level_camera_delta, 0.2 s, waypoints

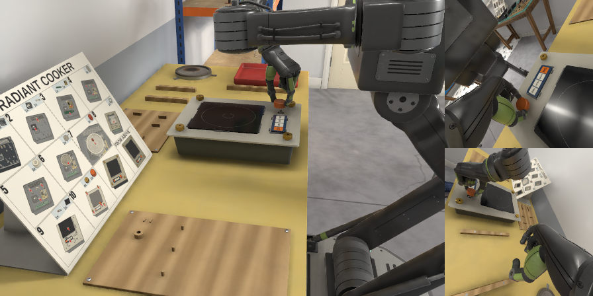R 91 309 1312, -1 100 0, -68 0 -73, 22, tips 17 21 107, 17 72 107, 7 43 74, -10 41 66, -21 39 60. L 156 404 1029, 0 100 0, -75 0 66, 14, tips 15 -27 124, 16 -68 125, 7 -45 62, -10 -42 56, -22 -42 51. Base. Camera 506, 0 47 88, 100 0 0

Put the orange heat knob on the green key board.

R500500500499500500500t499500500i500500500m500500500r500500499l501500498 L500501500500500500486t501488497i501511497m500500500r501501500l501500500 B500500500
